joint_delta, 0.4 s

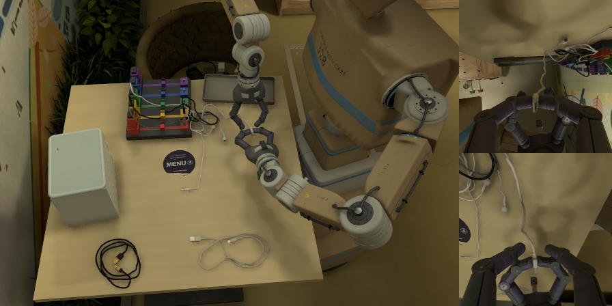R joints 107 6 -95 104 -70 9 20, 341 -13 109, 1 22 -98, -99 16 2, 28, tips 0 -23 147, 0 22 146. L joints 78 40 -110 105 -1 24 -33, 344 5 104, -9 -96 -26, 99 -11 6, 2, tips 0 10 130, 0 -9 131. Torso joints 398. Base. Camera 685 730 1124, -20 -53 -82, -94 34 1

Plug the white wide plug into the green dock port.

R520504495506509517506488t500508497i500491497 L501500498502499496494498t500479482i500533467 B500500500
